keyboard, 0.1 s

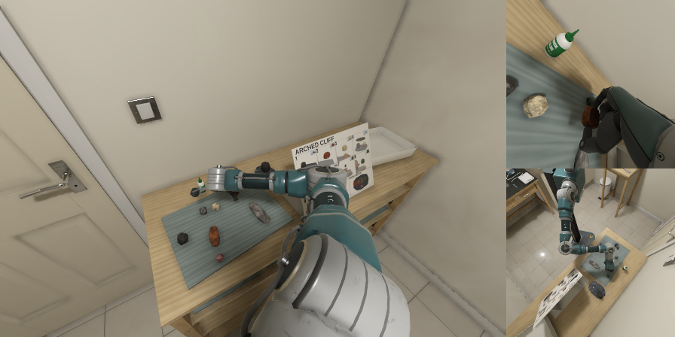R -74 617 543, 37 93 6, -20 1 98, 23, tips 16 21 106, 17 73 108, 7 45 63, -10 43 56, -22 42 51. Base. Head -57 41. Camera 672, 0 66 75, 100 0 0

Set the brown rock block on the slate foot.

> d18 r2 w16 e6 x15
